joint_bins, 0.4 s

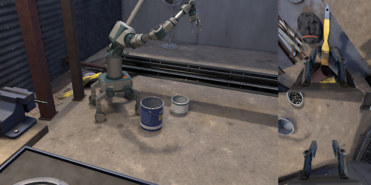R joints 170 58 -96 60 80 -116 122, 576 -572 981, 26 -22 -94, 75 -57 34, 46. L joints 18 29 49 70 32 -74 125, 285 694 258, 12 10 -99, -4 -99 -11, 46. Torso joints 9. Base. Camera -547 -2298 1485, 30 83 -48, 94 -33 1

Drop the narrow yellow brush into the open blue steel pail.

128 128 128 128 128 128 128 122 129 128 127 125 128 131 127 123 128 128 128 128
